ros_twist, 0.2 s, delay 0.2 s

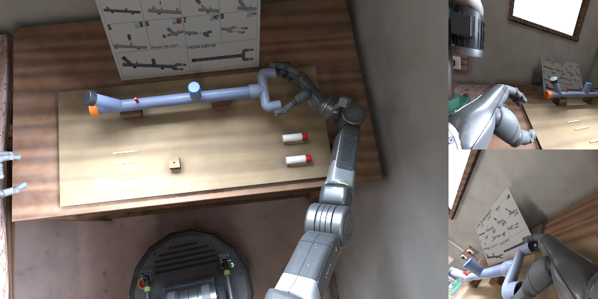R 585 -394 77, 13 97 -19, 99 -13 2, 96, tips 17 -21 118, 22 115 118, 4 120 119, -12 109 120, -28 107 100. L 480 308 110, 21 -79 -57, -94 -1 -33, 57, tips 15 -11 124, 24 -83 126, 7 -83 125, -10 -40 66, -21 -39 59. Base. Camera 247 -180 1019, 20 -5 -98, -19 -98 1

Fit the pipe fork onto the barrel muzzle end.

right_twist: {linear: {x: -0.004, y: -0.045, z: 0.008}, angular: {x: 0.00, y: 0.00, z: 0.00}}
right_gripper: {position: 0.096}
right_thumb: {thumb_x: -0.023, thumb_y: -0.042, thumb_z: -0.030}
right_index: {index_x: -0.002, index_y: 0.049, index_z: -0.040}
right_middle: {middle_x: 0.000, middle_y: 0.029, middle_z: -0.033}
right_ring: {ring_x: 0.000, ring_y: 0.062, ring_z: -0.045}
right_little: {little_x: -0.005, little_y: 0.055, little_z: -0.048}
left_twist: {linear: {x: 0.000, y: 0.000, z: 0.000}, angular: {x: 0.00, y: 0.00, z: 0.00}}
left_gripper: {position: 0.057}
left_thumb: {thumb_x: 0.000, thumb_y: 0.000, thumb_z: 0.000}
left_index: {index_x: 0.000, index_y: 0.000, index_z: 0.000}
left_middle: {middle_x: 0.000, middle_y: 0.000, middle_z: 0.000}
left_ring: {ring_x: 0.000, ring_y: 0.000, ring_z: 0.000}
left_little: {little_x: 0.000, little_y: 0.000, little_z: 0.000}
cmd_vel: {linear: {x: 0.000, y: 0.000}, angular: {z: 0.00}}
